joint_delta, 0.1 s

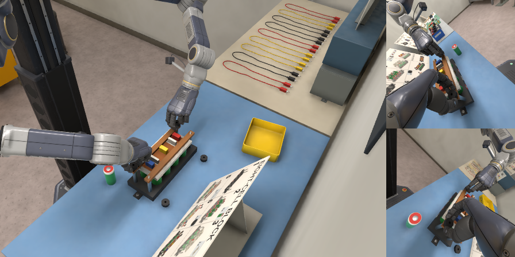R joints 51 74 -110 91 110 -54 -72, 401 -123 112, 0 -1 -100, -17 99 -1, 17, tips 15 31 124, 24 62 125, 6 63 126, -10 42 56, -22 42 51. L joints 54 63 -104 96 90 -54 -52, 404 98 112, -1 1 -100, -4 100 1, 17, tips 15 -30 124, 24 -63 126, 6 -62 125, -10 -42 56, -22 -42 51. Torso joints 722. Base. Camera 829 -519 889, -34 59 -73, 83 55 5

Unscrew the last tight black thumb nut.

R415495538409542346299485t499515495i498492497m500491496r500500500l500500500 L566459472590281557806485t503482494i498510496m500506497r500500500l501500500 B500500500
